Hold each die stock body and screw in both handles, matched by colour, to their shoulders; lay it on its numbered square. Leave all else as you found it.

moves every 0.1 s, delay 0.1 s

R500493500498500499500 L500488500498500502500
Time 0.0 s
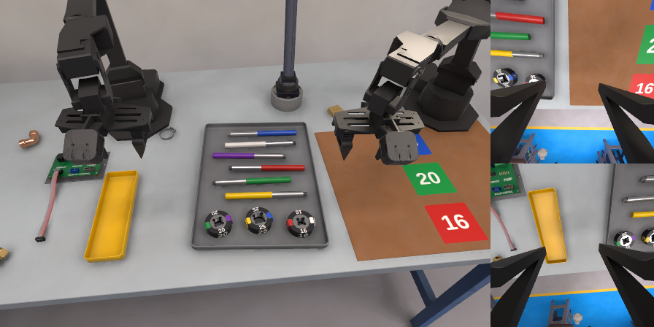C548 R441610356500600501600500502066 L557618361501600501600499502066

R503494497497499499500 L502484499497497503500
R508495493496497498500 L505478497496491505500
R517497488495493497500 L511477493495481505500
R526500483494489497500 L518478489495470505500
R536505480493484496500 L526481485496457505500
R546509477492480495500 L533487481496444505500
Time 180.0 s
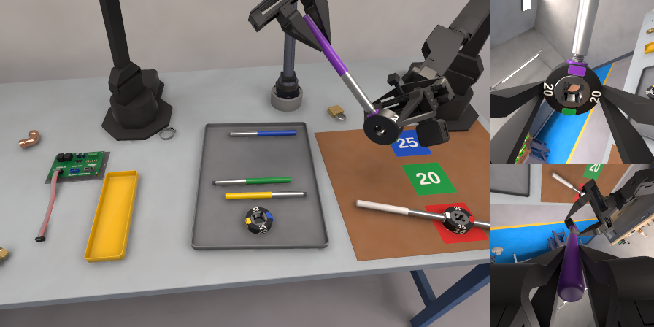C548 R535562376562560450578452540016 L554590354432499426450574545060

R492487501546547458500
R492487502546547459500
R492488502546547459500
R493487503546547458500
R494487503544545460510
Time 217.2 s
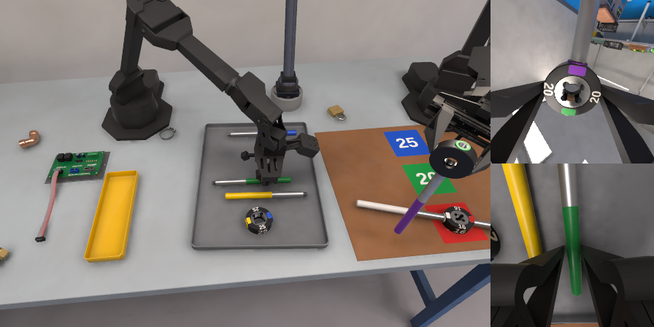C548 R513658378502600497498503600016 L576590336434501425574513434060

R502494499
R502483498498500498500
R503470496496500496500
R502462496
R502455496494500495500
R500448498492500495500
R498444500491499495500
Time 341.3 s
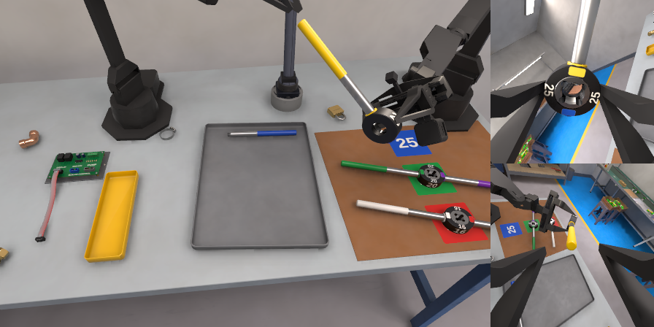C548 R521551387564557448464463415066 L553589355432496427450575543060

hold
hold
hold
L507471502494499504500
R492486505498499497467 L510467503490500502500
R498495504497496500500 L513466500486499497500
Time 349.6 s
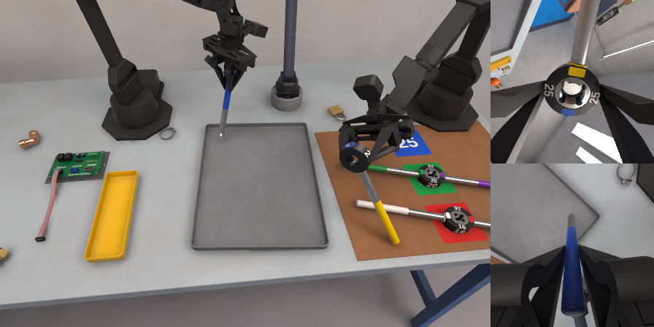C548 R490617424501600494431505572016 L548613360435499424563444447060

R496480495497498497492
R499483497
hold
hold
R504487496
R508489494498499495500
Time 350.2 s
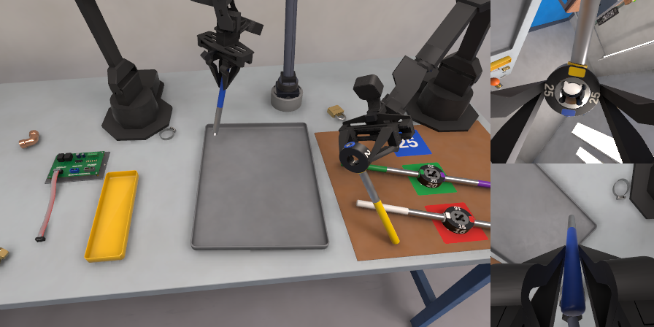C548 R488615422497600491428504569016 L548613360435499424563444447060

R514483490497498493500
R519477486496498491500
R524469481495498488500
R528463478494497486500
R532458475494497483500
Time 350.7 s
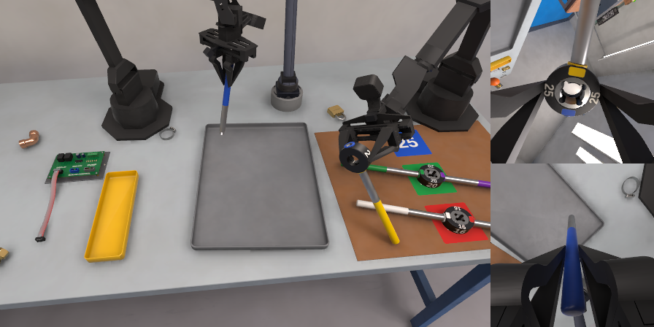C548 R492610419504599489427511568015 L548613360435499424563444447060

R533455474494497482500
R534453473494497481500
R534451472493497481500
R534451470493497481500
R535452469492497481500
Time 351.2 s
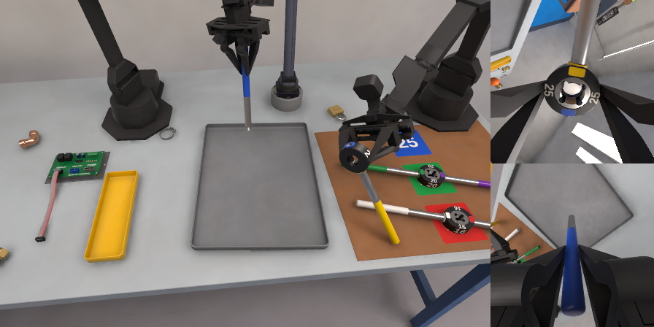C548 R503596410525595483428530563015 L548613360435499424563444447060

R536455468492497481500
R537457467492497481500
R538461466493497481500
R538465464493497481500
R538470464493498482500
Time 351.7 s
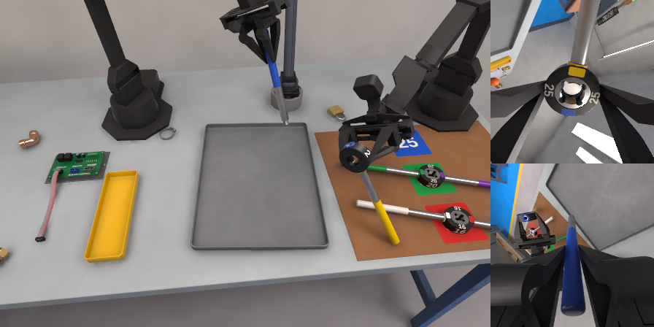C548 R517582399546586477434550556015 L548613360435499424563444447060

R536475465493499483500
R532480468494499485500
R528483472495499487500
R522486478496499490500
R516487484
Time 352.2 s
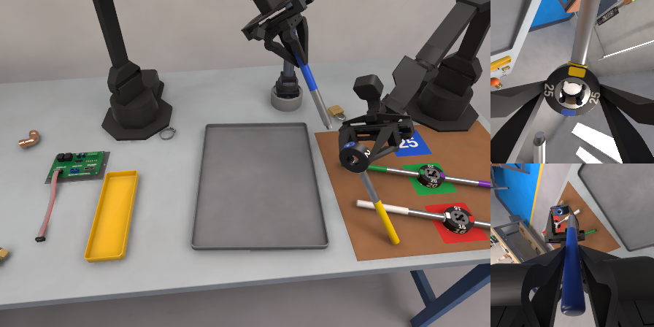C548 R530577387561575473443564551015 L548613360435499424563444447060

R511487489497500494500
R507487493
hold
hold
hold
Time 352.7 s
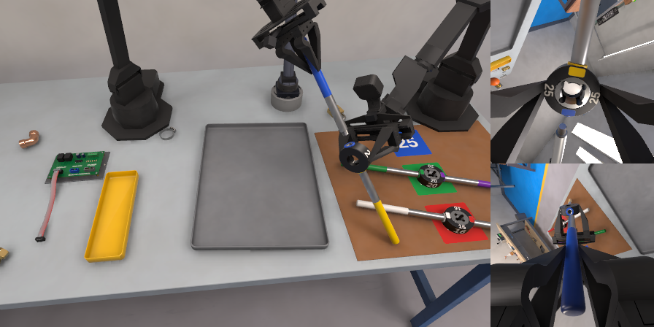C548 R534577383563572472446567550015 L548613360435499424563444447060

hold
R501487497 L499475501495500504500
R501489496 L499473501494500505500
R501490494 L499472502
R501490493498501496500 L498472502
R501491494 L498472502494501505500
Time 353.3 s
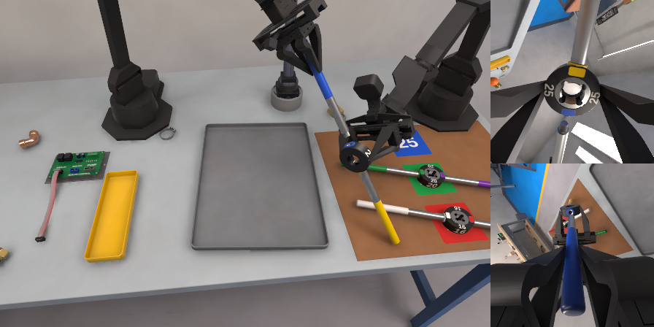C548 R535578382564572472446568550015 L548613360435499424564444447060

R501490495
L498472502
R501490497
hold
hold
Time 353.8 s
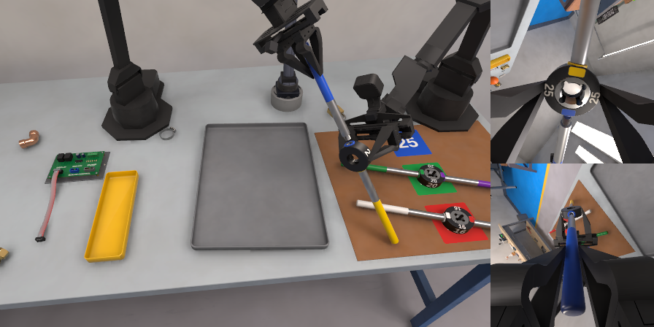C548 R535578380564571471447568550015 L548613360435498424564444447060

hold
R500487499
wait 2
R499485500 L498472502494500505500
R498483501498500496500 L498471503
L497470504493501506500
R498482501 L496469505493501506500
L497468505493501506500
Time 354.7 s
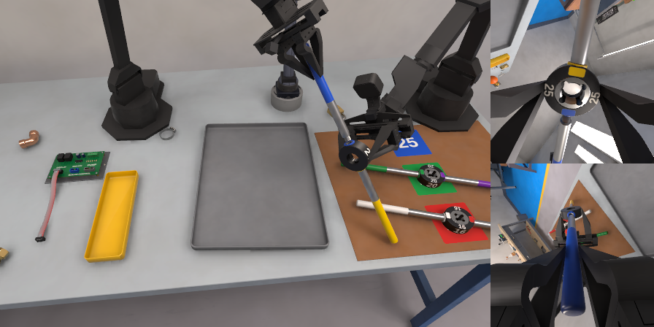C548 R535579380564572471447568550015 L548612360435497424564445447060

R497482500 L497470505493501506500
hold
hold
hold
R497483500 L498472503
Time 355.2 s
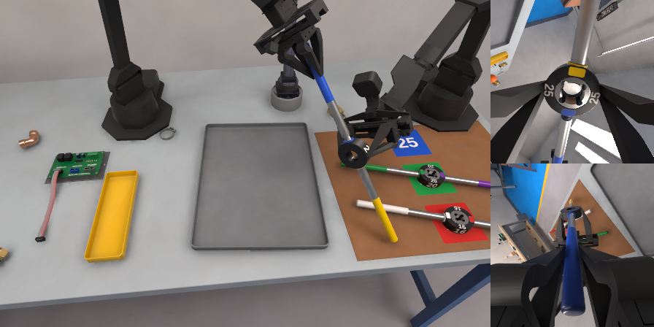C548 R535578380564571472447568550016 L547611361435495424565444448060

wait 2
R496480502502508491500 L499472502
R495477504508517485500 L499472501495500505500
R494477504516531478500
R493477503522541473500
R493477503527547469500 L499472502
R494478502528549468500
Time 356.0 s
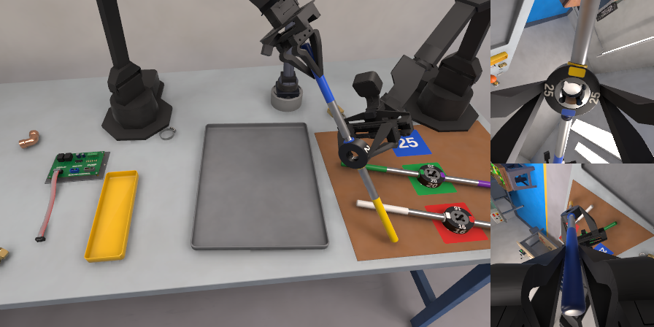C548 R535578380565567465475563573016 L548611361435495424565444448060

R496482501530550468500
R498486500531551469500
R498489499532550470500
R499492498533550471500
R500492497533549471500
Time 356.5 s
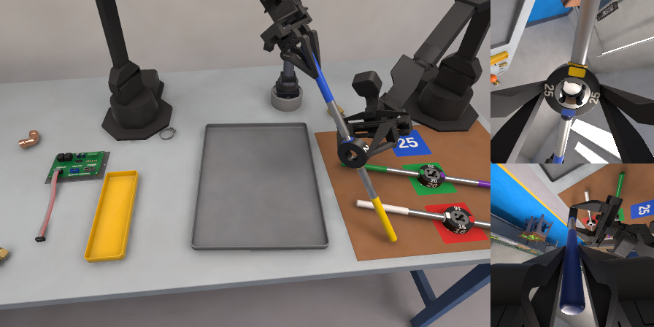C548 R535578380559563450552518584016 L547611361435495424565444448060

R500492498534549470500
R500493498535548469500
R499493498536548468500
R500493499537547467500
R500492499537546465500
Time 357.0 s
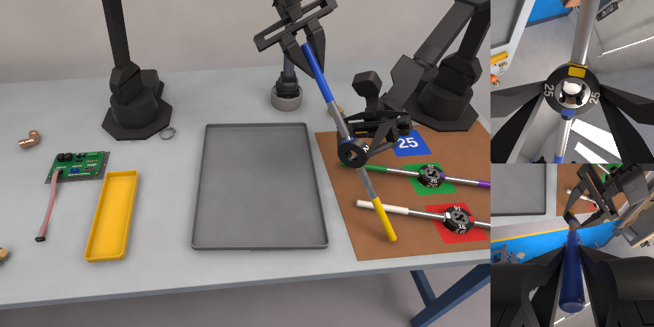C548 R535578380549569447587458526016 L547611361435495424565444448060

R498485501536545463500
R497480501534545461500
R498480501533546461500
R498483500532548462500
R498483500531548463500
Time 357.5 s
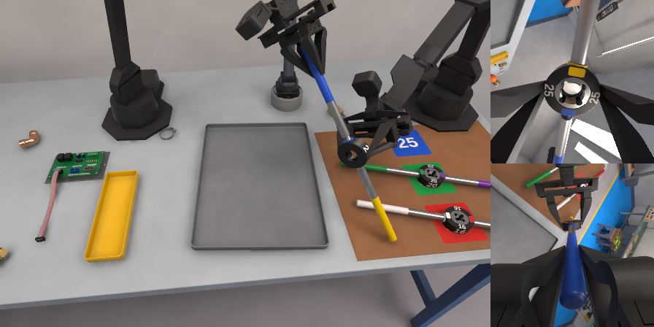C548 R535579380548573452551432447016 L547611361435495424565444448060

R498483500529547464500 L500472500
R498483500525541469500
R498483500519532475500
R498483500511520483500
hold
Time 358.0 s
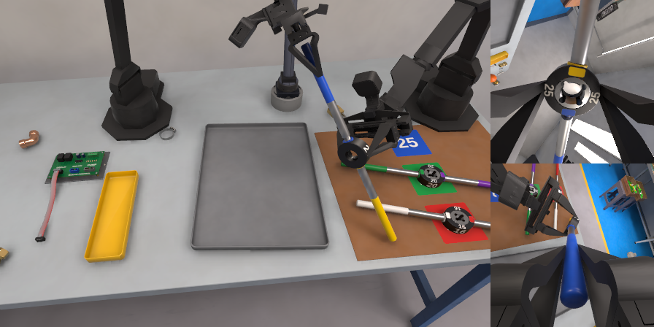C548 R535579380548574453480457412016 L547611361435495424565444448060

hold
R498483500498501495510
R498483500498501496504
R497483500496498498508
R497484500486483509500
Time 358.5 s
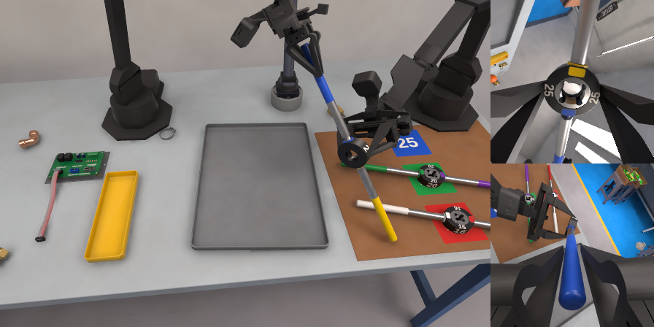C548 R535579380549573453470463412020 L547611361435495424565444448060

R497484501475465521526
R497484501466451530500
R497483501462446534500
R497483500461445534500
R497483500461445534500
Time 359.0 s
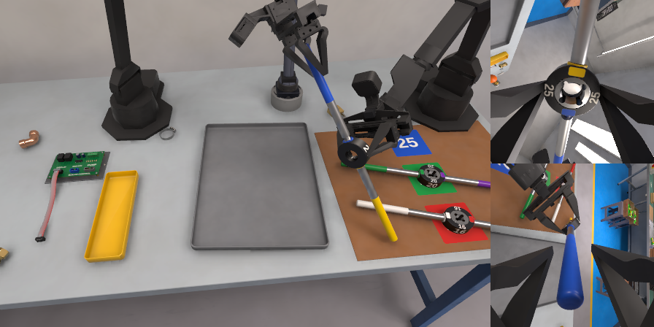C548 R535579380549573452524437426048 L547611361435495424565444448060

R498483500461446534500
R498482500461446533500
R499482500461446533500
R500482501461445533500
R500483502461445532500
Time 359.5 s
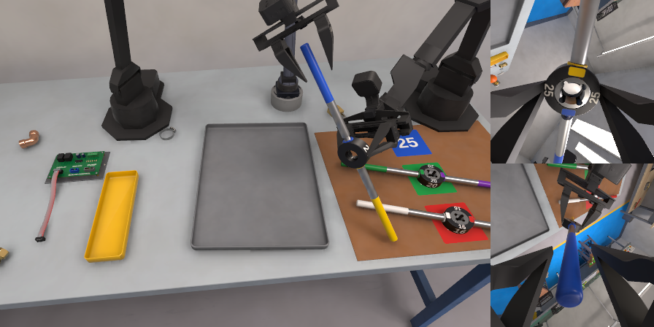C548 R535578380549573452585448507048 L547611361435495424565444448060

R500483503461445532500
R500484503461446532500
R498485503462446533500
R497486503462446533500
R497487504462446534500
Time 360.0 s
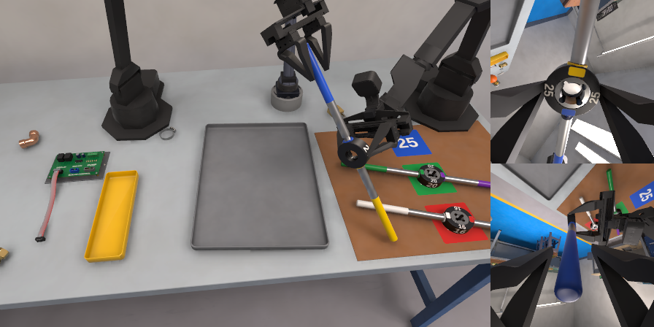C548 R536578380551572453558512581048 L547611361435495424565444448060

R496487503462446534500
R496487503462446533500
R496487503462446533500
R496487503462446533500
R495487503462446533500
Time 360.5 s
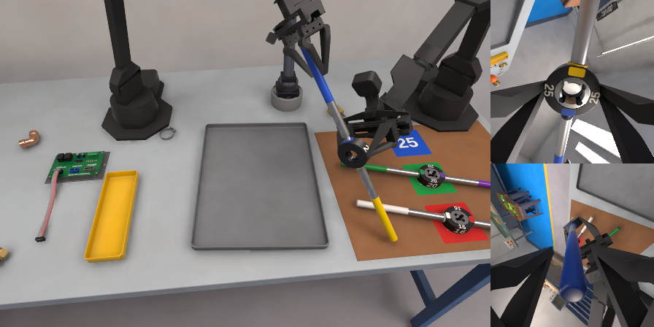C548 R536578381551573454472564571048 L547611361435495424565444448060

R495487503462446534500
R494487502462446534500
R494487501461446534500
R494486500461445534500
R494486500461445535485
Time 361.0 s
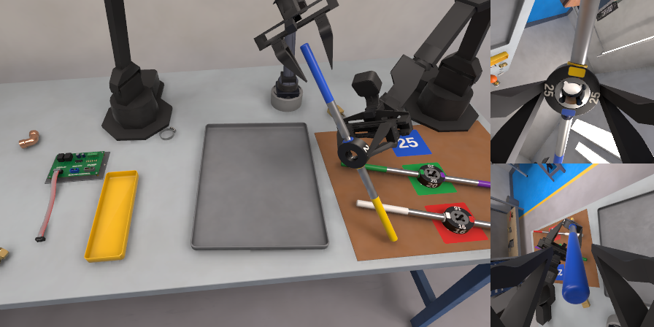C548 R536579381550574455414551489048 L547611361435495424565444448060

R494487500461445535500
R494486499464449532500
R495486500473463522500
R496486500485480511500
R496486501493492503500
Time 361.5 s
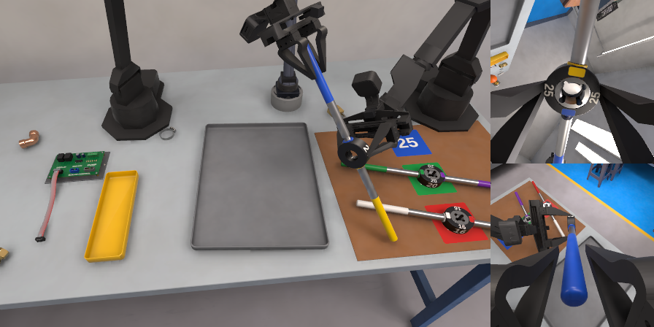C548 R535579381548574454441488420033 L547611361435495424565444448060

R496486501
hold
hold
R496487502499500498500
R496488504500500498467
hold
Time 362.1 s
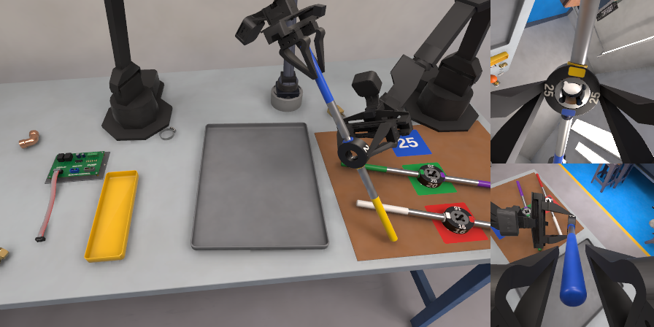C548 R535579380548575454448482417033 L547611361435495424565444448060

R496487504500500497500
hold
hold
hold
R497486503502503495500
R498486503511518485500
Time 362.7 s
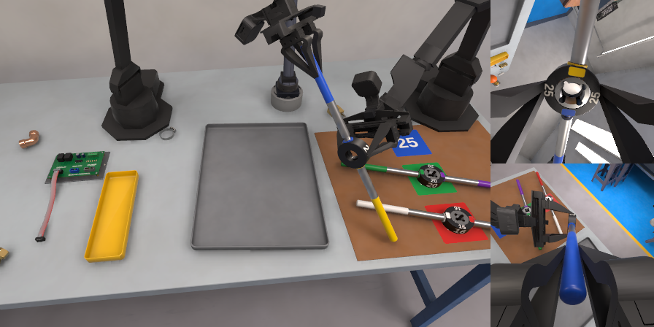C548 R534579381547575454448482417016 L547611361435495424564444448060

R499485503523535473500
R500485503532549464500
R500484503535555461500
R500484503536556460500
R500483502536557460500
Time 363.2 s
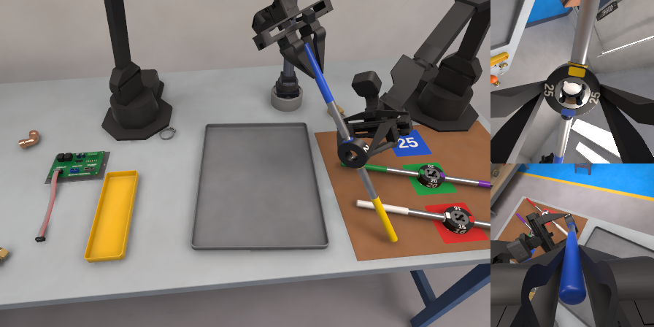C548 R535579381548575455417524451016 L547611361435495424564443448060

R500483500536557459500
R499482499535557460500
R499482498535556460500
R498482498535556460500
R498482497535557459500
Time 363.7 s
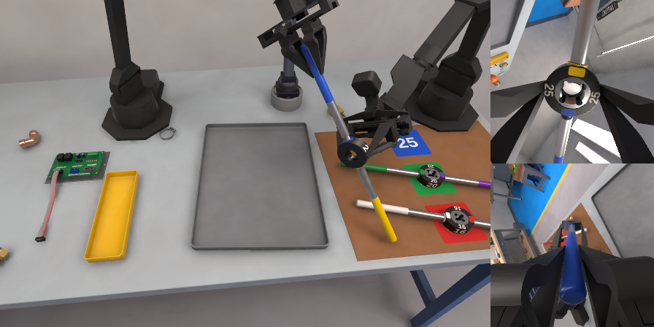C548 R536579382550574455439567543016 L547611361435495424564444448060

R497482497535557459500
R497482497535557459500
R496483497535556460500
R495484497535556460500
R494484498535556461500
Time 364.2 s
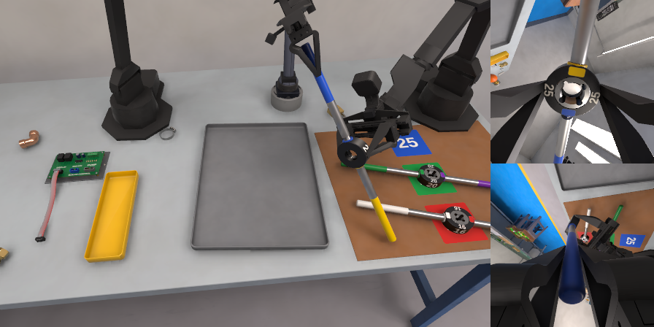C548 R536578381550573454528537589016 L547611361435495424565444448060

R493485498535557460500
R493485498536557460500
R493486498535557461500
R492486499535557461500
R493487500536557461500
